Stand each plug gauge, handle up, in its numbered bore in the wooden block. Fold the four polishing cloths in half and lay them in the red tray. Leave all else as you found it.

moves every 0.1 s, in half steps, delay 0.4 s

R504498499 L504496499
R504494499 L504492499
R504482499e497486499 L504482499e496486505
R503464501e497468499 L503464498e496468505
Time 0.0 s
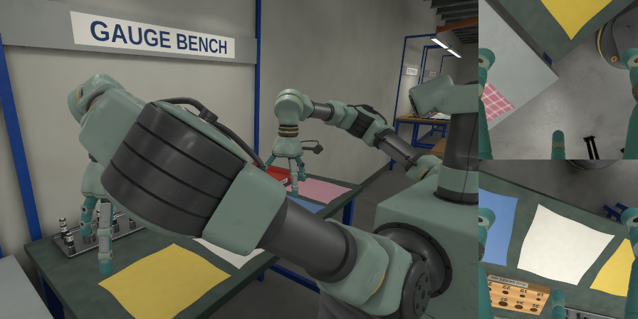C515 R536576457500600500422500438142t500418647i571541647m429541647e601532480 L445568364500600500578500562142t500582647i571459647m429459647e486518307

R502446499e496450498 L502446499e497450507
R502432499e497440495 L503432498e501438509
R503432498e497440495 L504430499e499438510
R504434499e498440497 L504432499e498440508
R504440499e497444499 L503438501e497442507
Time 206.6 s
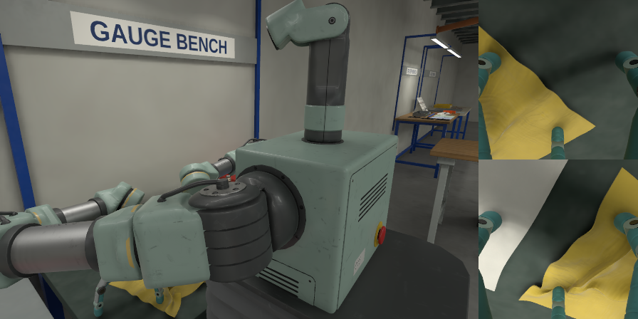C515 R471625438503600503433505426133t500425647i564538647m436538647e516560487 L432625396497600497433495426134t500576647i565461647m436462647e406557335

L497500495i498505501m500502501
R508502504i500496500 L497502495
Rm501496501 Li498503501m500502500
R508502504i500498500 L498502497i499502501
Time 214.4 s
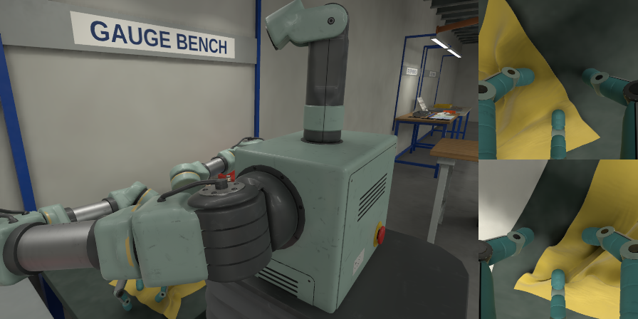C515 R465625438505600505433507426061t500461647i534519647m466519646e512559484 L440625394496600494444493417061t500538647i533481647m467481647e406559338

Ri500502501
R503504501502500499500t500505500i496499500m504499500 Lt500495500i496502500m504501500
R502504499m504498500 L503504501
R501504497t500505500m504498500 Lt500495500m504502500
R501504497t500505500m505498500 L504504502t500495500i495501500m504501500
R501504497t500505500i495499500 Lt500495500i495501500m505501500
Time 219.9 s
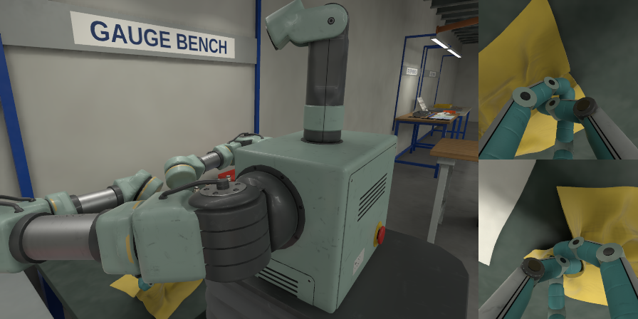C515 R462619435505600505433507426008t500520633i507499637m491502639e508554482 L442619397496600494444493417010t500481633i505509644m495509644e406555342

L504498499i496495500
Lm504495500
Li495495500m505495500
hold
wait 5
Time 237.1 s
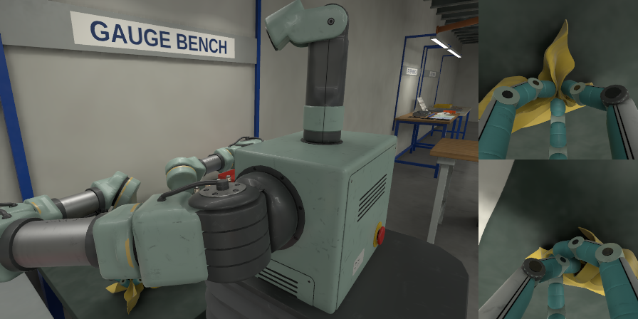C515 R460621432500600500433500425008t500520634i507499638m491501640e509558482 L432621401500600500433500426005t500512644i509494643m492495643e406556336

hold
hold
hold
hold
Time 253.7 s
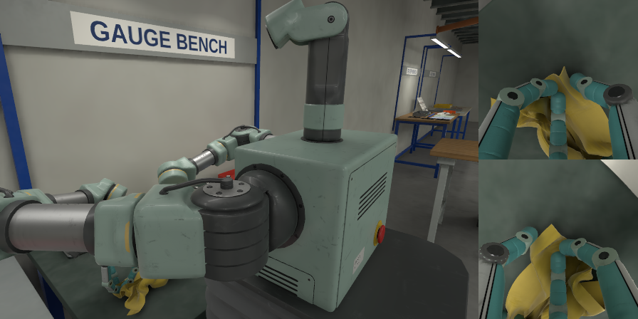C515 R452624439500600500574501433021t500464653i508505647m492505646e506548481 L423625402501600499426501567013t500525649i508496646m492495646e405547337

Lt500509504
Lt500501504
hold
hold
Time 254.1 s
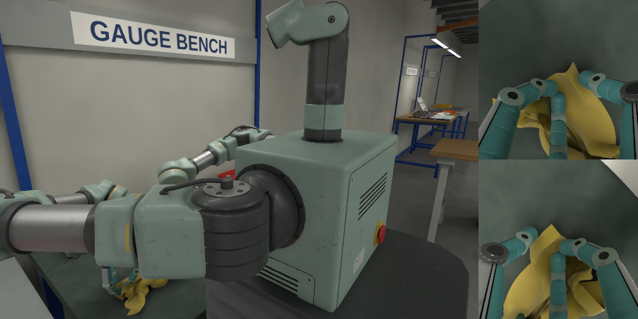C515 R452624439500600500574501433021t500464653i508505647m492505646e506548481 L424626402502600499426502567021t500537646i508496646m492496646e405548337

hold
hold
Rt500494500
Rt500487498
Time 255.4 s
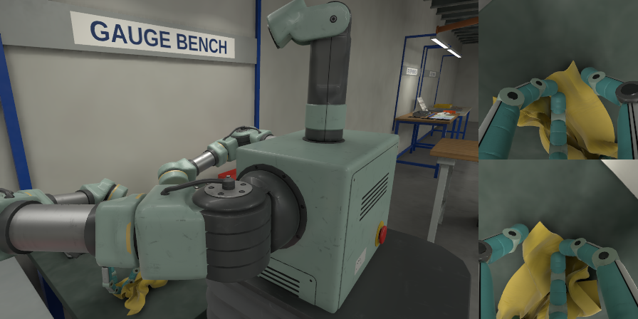C515 R454625437501600499575498433030t500451649i508505647m491505646e506548481 L424625402501600500426501567022t500538650i508496646m492496646e405547337

Rt500501501
Rt500499500
hold
L503506498499500498500
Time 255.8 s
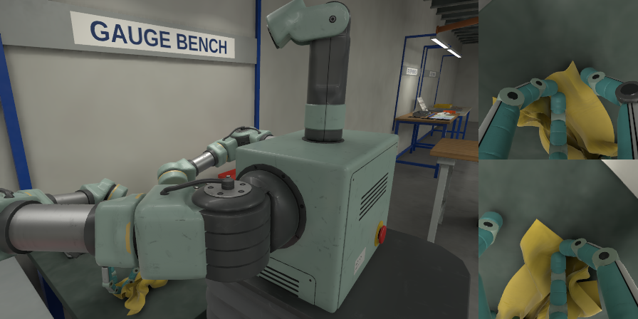C515 R454625438502600498574497433047t500425647i508506647m491505646e506549480 L424625402501600500426501567022t500538650i508496646m492496646e405547337

R503502501501500502500
R503502501502500503500 L503506498501500502500
R503502501504500507500t500499500 L503506498502500503500
R503502501506500506500t500498500 L503504498502500503500
R503502501506500506500 L503504498502500503500
hold
R501502502
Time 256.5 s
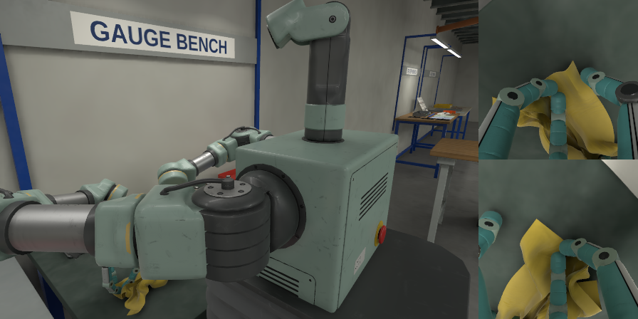C515 R454625437502600499574498433047t500425647i508505646m491505646e506549481 L424625402501600500425500567022t500538650i508496646m492496646e405547337

hold
hold
Lt500484498
hold
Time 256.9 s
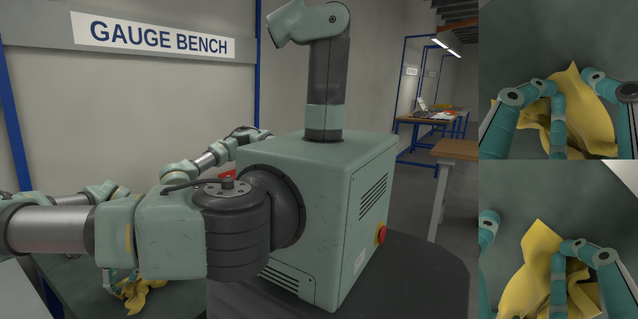C515 R454625437499600502574502433049t500423647i508506646m491505646e506548481 L424625402498600502426497567022t500538650i508496646m492496646e405548336

hold
Lt500491499
Lt500492499
Lt500491498
hold
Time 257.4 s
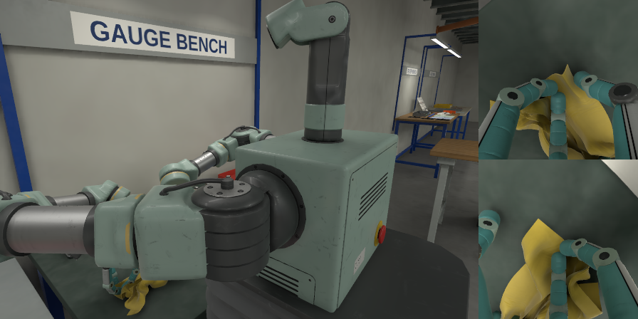C515 R454625438499600502574502433049t500423647i508506647m492506646e506548481 L423625402498600503426497567014t500527649i508496646m492495646e405548336

hold
hold
hold
Rt500498497
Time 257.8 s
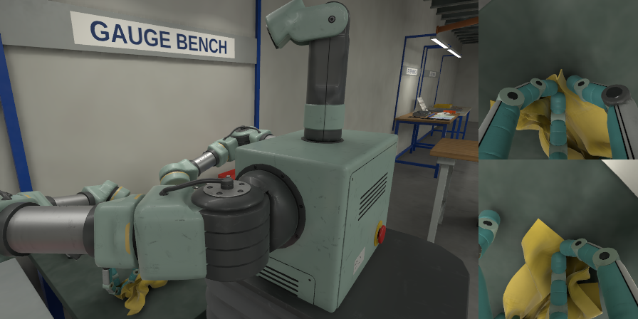C515 R454625437499600502574502433049t500423647i508506647m492506646e506548481 L424625402498600502426497567008t500518648i508496646m492495646e405548336

Rt500518503
Rt500526504
Rt500526503
Rt500522500
Rt500517498
Rt500514497
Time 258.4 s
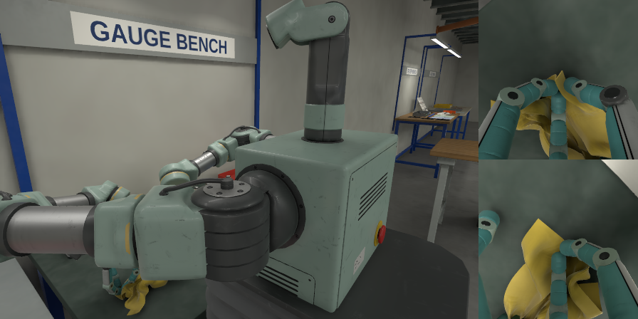C515 R454625437499600502574502433049t500423646i508506647m492506646e506548481 L424626402498600502426497567007t500516647i508496646m492496646e405548336

Rt500511496
Rt500505498
hold
Rt500499500
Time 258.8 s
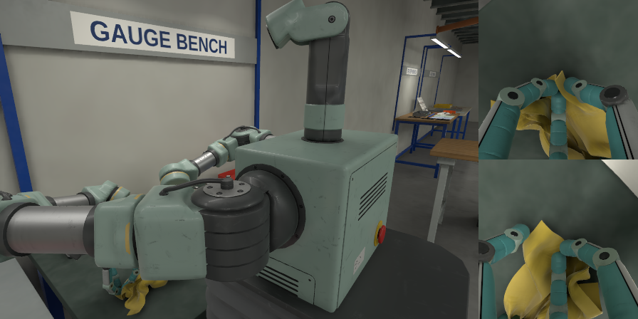C515 R454625438499600502574502433026t500457650i508506647m492506646e506548481 L424626402498600502426497567007t500516647i508496646m492496646e405548336

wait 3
Rt500509502
hold
Rt500511501
Rt500512498
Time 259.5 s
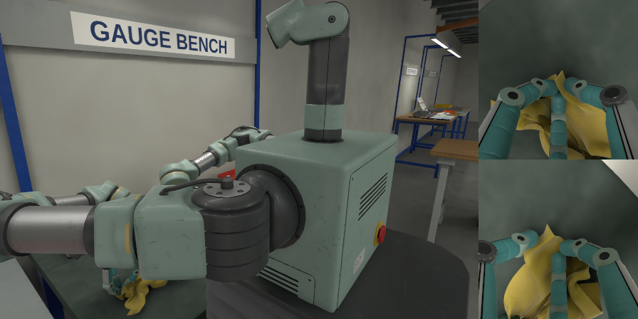C515 R454625437499600502574502433020t500466646i508506647m492506646e506548481 L424626402498600502426497567007t500516647i508496646m492496646e405548336

hold
Rt500506499
hold
hold
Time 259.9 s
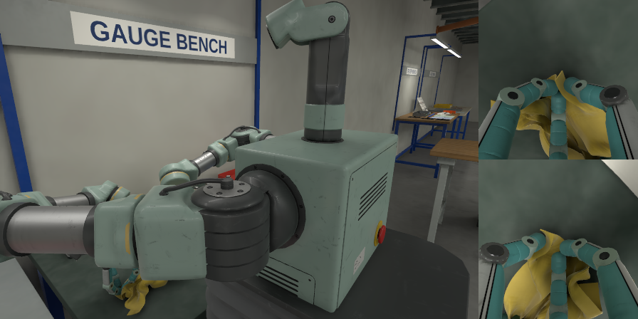C515 R454625438499600502574502433013t500477648i508506647m492506646e506548481 L424626402498600502426497567007t500516647i508496646m492496646e405548336

hold
Rt500510499
hold
hold
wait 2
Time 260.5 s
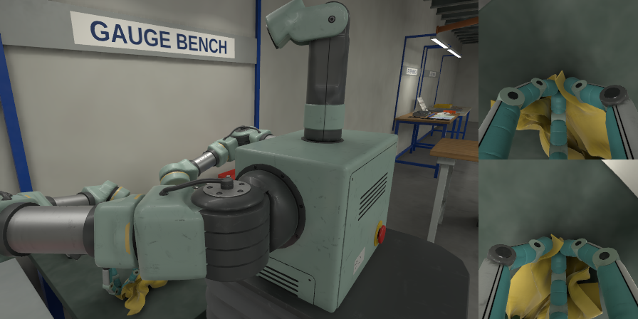C515 R454625438499600502574502433008t500484647i508506647m492506646e506548481 L424626402498600502426497567007t500516647i508496646m492496646e405548336

hold
hold
hold
hold
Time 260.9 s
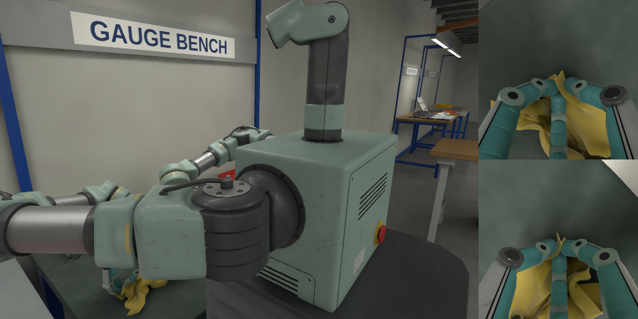C515 R453625438498600502574502433004t500490647i508507647m492506646e506548481 L424626402498600502426497567007t500516647i508496646m492496646e405548336

Lt500490500
Lt500492500
Lt500489499
Lt500487495
Lt500485493
Lt500486491
hold
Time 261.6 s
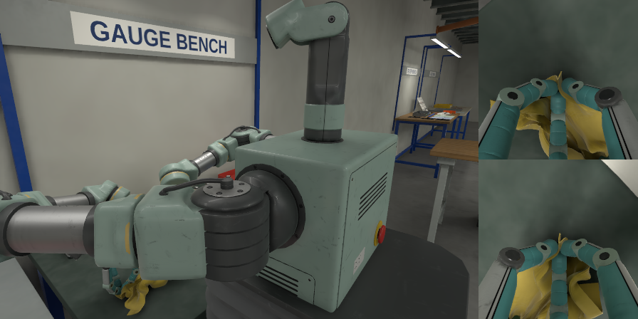C515 R453625438498600502574502433004t500491647i508507647m492506646e506548481 L423625402498600502426497567005t500512649i508495646m492495646e405548336

Lt500492493
Lt500498498
Lt500499499
Lt500499500
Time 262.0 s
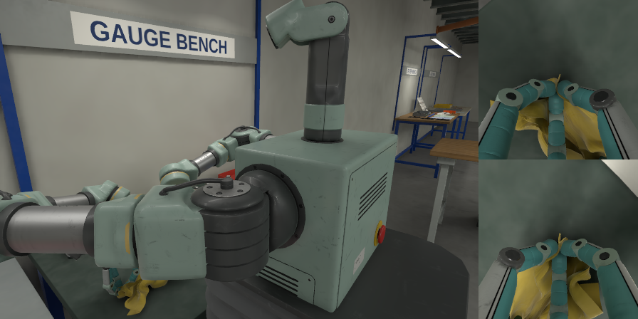C515 R453625438498600502574502433004t500491647i508506647m492506646e506548481 L423625402498600502426497567003t500508648i508493646m493493646e405548336

Lt500499500
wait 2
R504498499 L503496501
R504492499 L503490501
R504488499 L503486501
R504482499 L503480501
R506472501 L500472500
R507464503499500498500 L497464499499500498500
R508458504 L494458499
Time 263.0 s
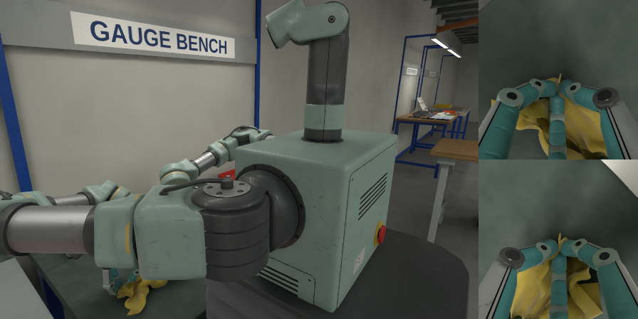C515 R453625438498600502574502433004t500491647i508506647m492506646e506548481 L424625402498600502425498567004t500510647i508494646m492494646e405548336

R508458504496500498500 L493458500498500497500
R505462504 L493460500
R505468504 L494468499
R504480502499500498500 L497478499
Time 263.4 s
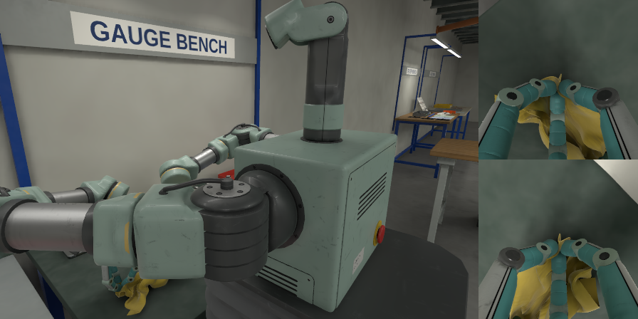C515 R454622438499600502574502433004t500491647i508506647m491506647e507546481 L423622402498600502425498567004t500510647i509494647m492494646e405545336

hold
hold
R503496501
hold
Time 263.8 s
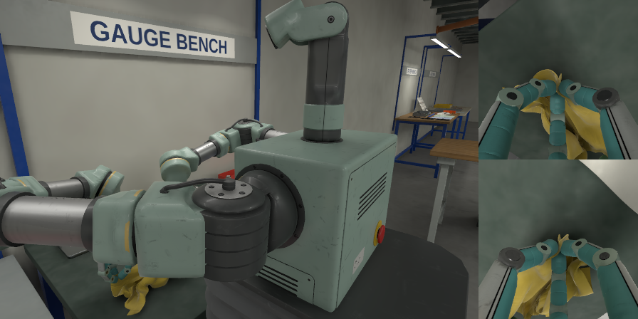C515 R454616439500600500575501433004t500491647i508507647m491506647e508542482 L422616402500600501425499567004t500510647i509494647m492494646e405542335

hold
hold
hold
hold
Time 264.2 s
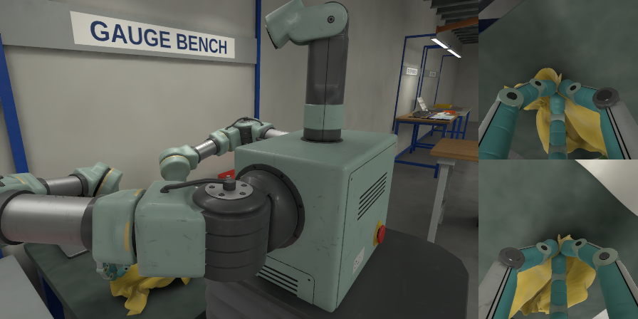C515 R455615439500600500574500433004t500491647i508507647m491506647e508541482 L422615402500600501425499567004t500510647i509494647m492494646e405541335

R503490501 L503488501
R504478499501500502500 L503478498e501482502
R504456499502500503500 L503456498502500503500
R506436498503500505500 L504438495503500505500
R506416498506500506500 L505416497504500507500
R506402498507500507500 L504402495505500508500
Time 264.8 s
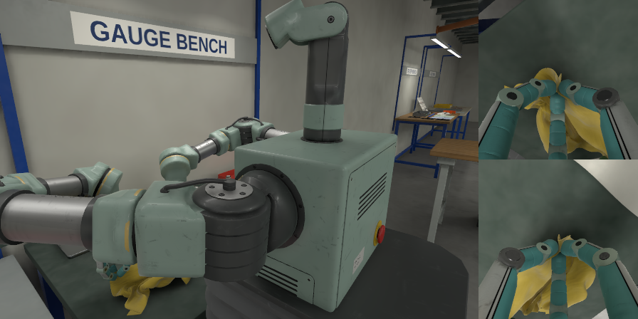C515 R455614439500600500574500433004t500491647i508507647m491506647e508541482 L422614402500600501425499567004t500510647i509494647m492494646e405541335

R506394498507500507500 L505394497505500508500
R508392497507500507500 L504390495507500507500
R508392497507500507500 L504390495507500507500
R508392497507500507500 L502390496507500507500
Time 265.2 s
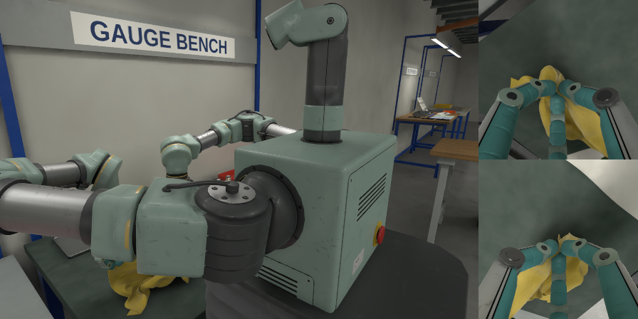C515 R455604439498600502574503433004t500491647i508507647m491506647e509535483 L422605401497600503426496567004t500510647i509494647m492494646e405535333

R507390500507500507500 L504390495505500508500
R507390500505500508500 L505392497505502508500
R507398500505500508500 L505398497504500507500
R506410498504500507500 L505410497506500506500
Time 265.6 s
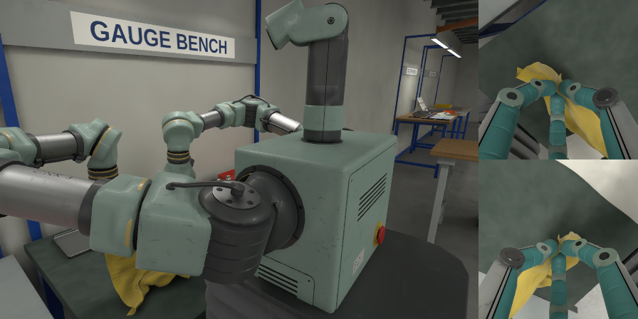C515 R455590439494600506574508433004t500491647i508506647m491506647e511523482 L422590401494600506426491566004t500510647i509494647m492494646e407525330

R504432499505500504500 L505430497
R504452499 L503452498502500503500
R504472499 L502472499
L503486501
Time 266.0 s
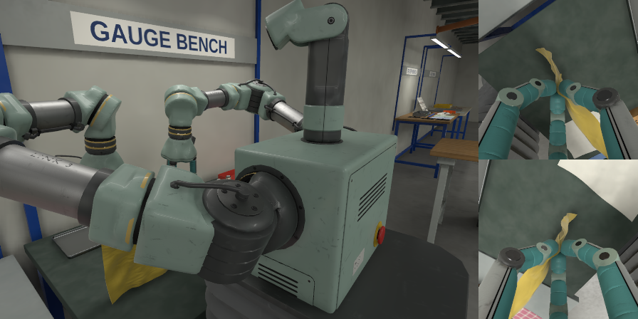C515 R456571439489599510574515434004t500491647i508506647m491506647e515512480 L422571400489599510427485566004t500510647i509494647m492494646e409516327

hold
hold
hold
R502498499501500502500
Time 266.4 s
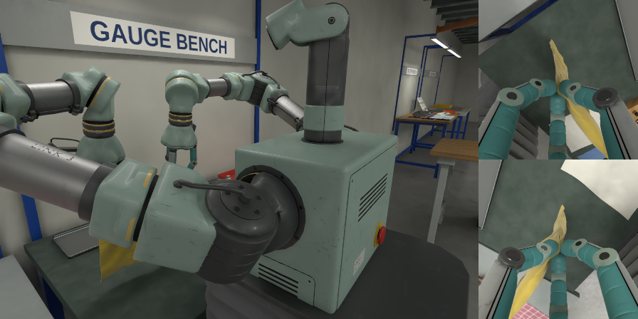C515 R456563439488599512573517434004t500491647i508506647m491506647e516506478 L422563400487599512427483566004t500510647i509494647m492494646e411511326

hold
R503498501
hold
hold
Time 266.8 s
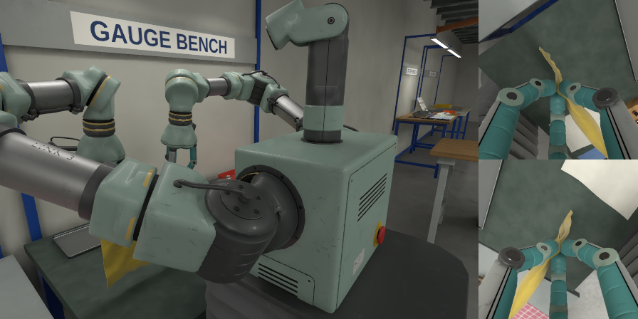C515 R456563439488599512573517434004t500491647i508506647m491506647e517505478 L422563400487599511427483566004t500510647i509494647m492494646e411511326

hold
hold
hold
hold
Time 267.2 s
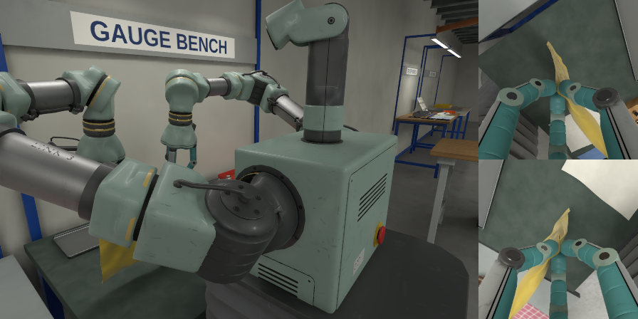C515 R456563439487598512573517434004t500491647i508506647m491506647e517505478 L422563400487599512427483566004t500510647i509494647m492494646e411511326

hold
hold
hold
hold
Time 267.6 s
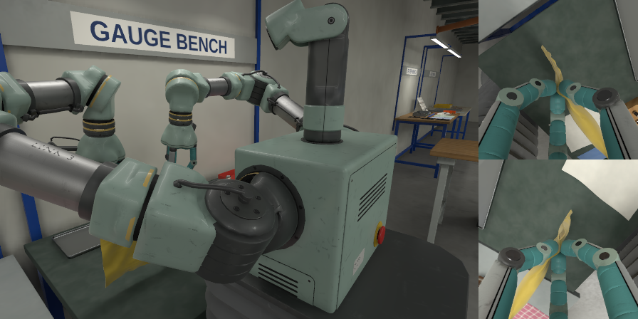C515 R456563439487598512573517434004t500491647i508506647m491506647e517505478 L422563400487599512427483566004t500510647i509494647m492494646e411511326

hold
hold
hold
hold
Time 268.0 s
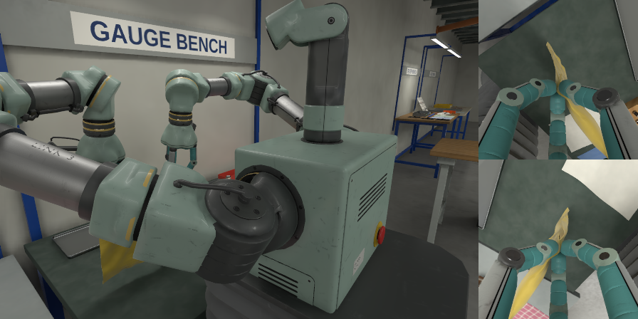C515 R456563439487598512573517434004t500491647i508506647m491506647e517505478 L422563400487599512427483566004t500510647i509494647m492494646e411511326

hold
hold
hold
hold
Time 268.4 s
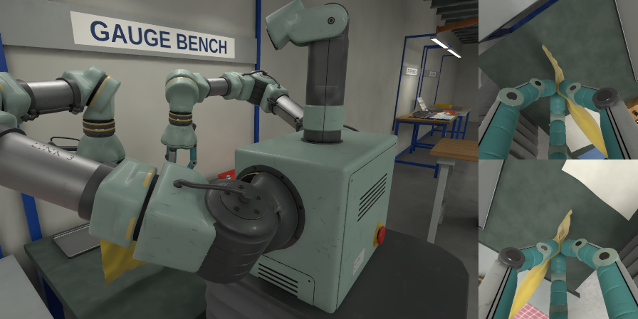C515 R456563439487598512573517434004t500491647i508506647m491506647e517505478 L422563400487599512427483566004t500510647i509494647m492494646e411511326

hold
hold
hold
hold
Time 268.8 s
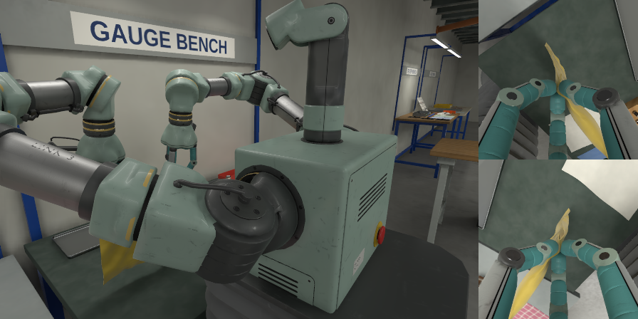C515 R456563439487598512573517434004t500491647i508506647m491506647e517505478 L422563400487599512427483566004t500510647i509494647m492494646e411511326

hold
hold
hold
hold
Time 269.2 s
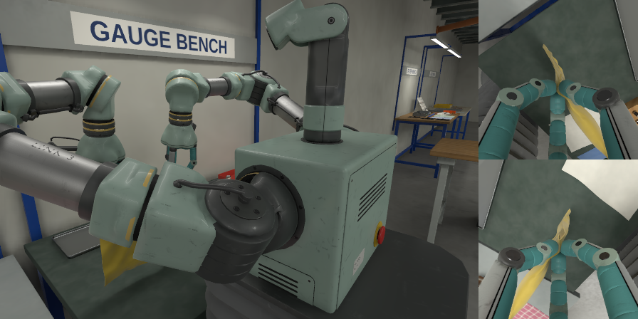C515 R456563439487598512573517434004t500491647i508506647m491506647e517505478 L422563400487599512427483566004t500510647i509494647m492494646e411511326

hold
hold
hold
hold
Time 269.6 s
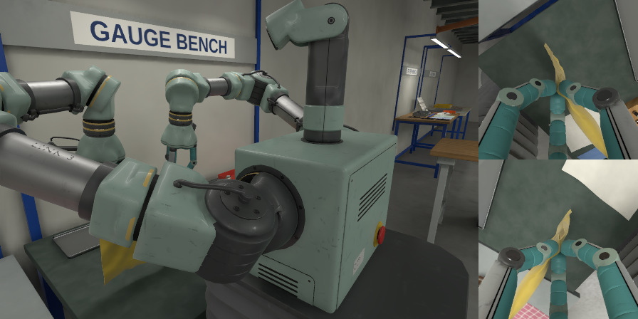C515 R456563439487598512573517434004t500491647i508506647m491506647e517505478 L422563400487599512427483566004t500510647i509494647m492494646e411511326

hold
R503500501 L503500501
R501504502 L499506503
R496514505 L497514507
R493522507 L494522509
R489530512 L492528513
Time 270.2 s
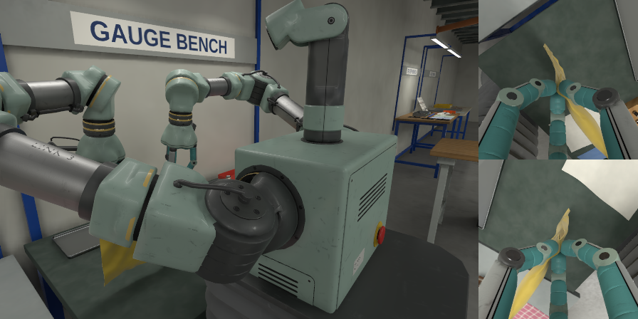C515 R456563439487598512573517434004t500491647i508506647m491506647e517505478 L422563400487599512427483566004t500510647i509494647m492494646e411511326

R487536513 L488534515501500502500
R487538516 L485538517
R485538517 L483538518
R482538519502500503500 L480538520502500503500
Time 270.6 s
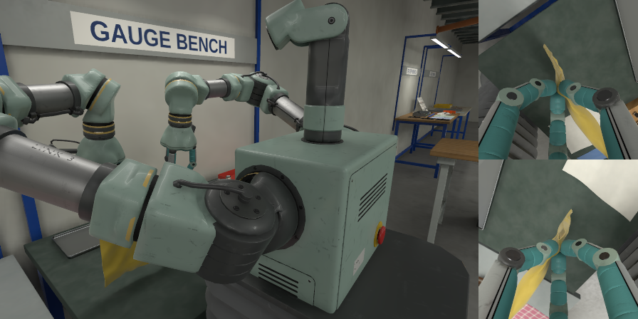C515 R455565439487598512573518434004t500491647i508506647m491506647e516506478 L421565401487599512427483566004t500510647i509494647m492494646e411512326

R478536524 L478536524505500504500
R474536526503500505500 L476536525505500504500
R473536528503500505500 L473534528505500504500
R473536528504500507500 L473536528503500505500
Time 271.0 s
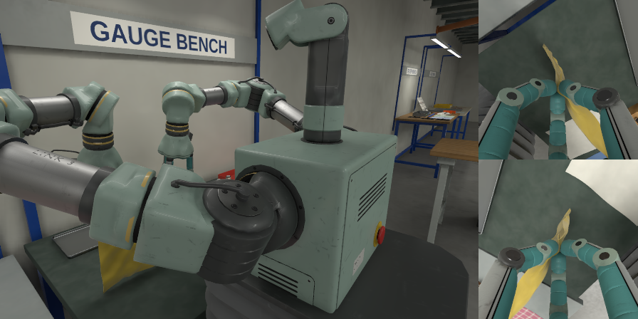C515 R453570441487598512573517434004t500491647i508506647m491506647e515510479 L419570403487598512427483566004t500510647i509494647m492494646e409515328

R473536528504500507500 L473536528504500507500
R473536528506500506500 L473536528504500507500
R473536528506500506500 L471534529506500506500
R473536528 L471534529505500504500
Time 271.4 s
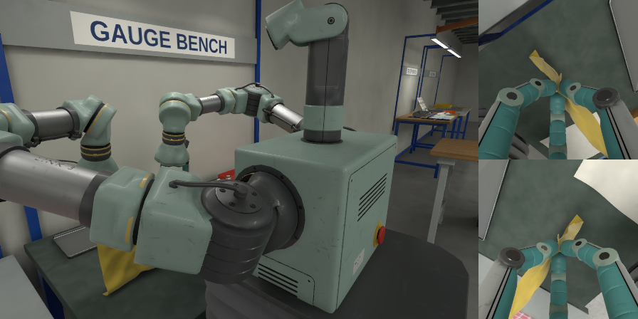C515 R448577446486598513573520435004t500491647i508506647m491506647e513515480 L414577407485598514427480565004t500510647i509494647m492494646e408520331

R471536529503500505500 L471534529505500504500
R471534529503500505500 L473536528503500505500
R471536529504500507500 L473536528504500507500
R471534529504500507500 L471536529504500507500
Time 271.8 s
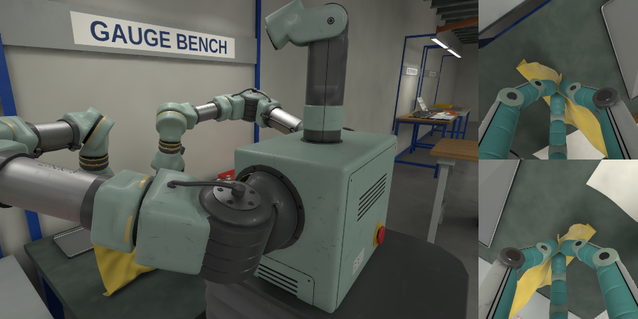C515 R444583450483597516572523435004t500491647i508506647m491506647e511519480 L410583411483597516428477565004t500510647i509494647m492494646e407524333

R473536528504500507500 L473534528506500506500
R473534528506500506500 L471534529506500506500
R473536528506500506500 L473534528
R473534528 L473534528503500505500
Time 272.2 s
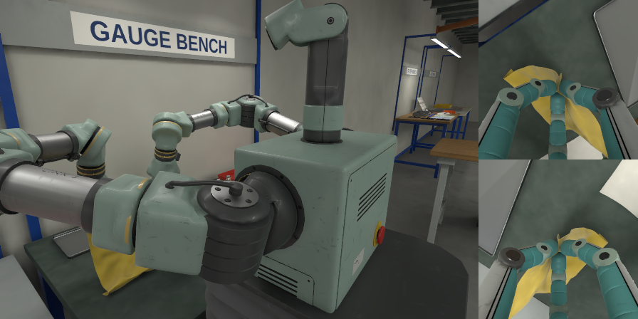C515 R439589454481597518572526436004t500491647i508506647m491506647e510523480 L404589416481597518428474565004t500510647i509494647m492494646e407528336

R474534526503500505500 L473534525503500505500
R477530523503500505500 L477530523503500505500
R482524519503500505500 L482524519505500504500
R487516513 L487516513
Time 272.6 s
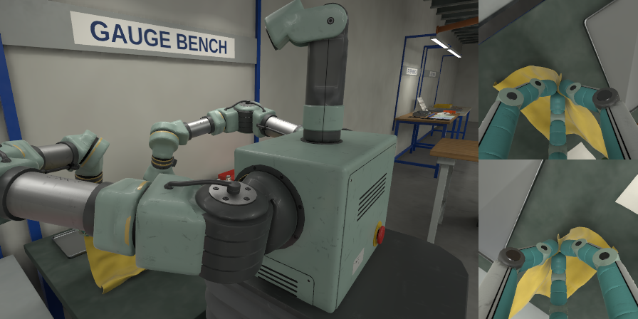C515 R434595459478595520571530436004t500491647i508506647m491506647e508528480 L399595421478595521429470564004t500510647i509494647m492494646e406532339

R492510510 L492510510502500503500
R498504504501500502500
hold
hold
